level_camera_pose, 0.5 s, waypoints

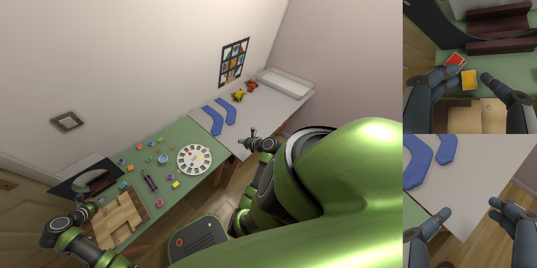R 290 668 473, 21 71 68, 98 -19 -10, 60, tips 0 -39 145, 12 38 147, -12 38 147. L -571 784 147, -49 79 38, 79 21 58, 34, tips 0 26 145, 12 -25 147, -12 -25 147. Base. Camera 1610, 0 79 61, 100 0 0
R573667368521571568598481490060t500500500i500500500m500500500 L357696287451579538579521558034t500500500i500500500m500500500 B500500500

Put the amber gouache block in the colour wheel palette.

L357700286454579540582521553019t500493500i500507500m500507500
